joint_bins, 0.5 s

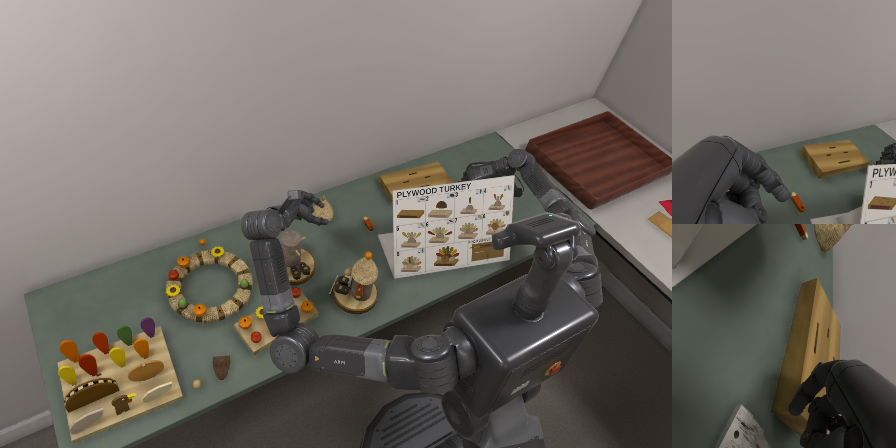R joints 58 49 -39 52 94 -64 -95, 624 -454 40, 43 -15 -89, 34 94 1, 36, tips 15 12 112, 15 82 113, 6 43 74, -9 40 66, -21 39 59. L joints 62 42 -11 86 97 -91 33, 513 231 331, -24 -78 -57, -95 30 0, 27, tips 15 -18 124, 15 -76 126, 6 -44 74, -10 -40 66, -22 -39 60. Torso joints 270. Base. Camera -293 731 1374, 54 -37 -75, -49 -87 7

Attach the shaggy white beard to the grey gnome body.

125 126 129 124 129 130 123 96 128 128 128 128 128 128 128 128 128 128 128 128 128 128 128 128 128 128 128 128 128 128 71 128 128 128 128 128 128 128 128 128 128 128 128 128 128 128 128 128 128 128
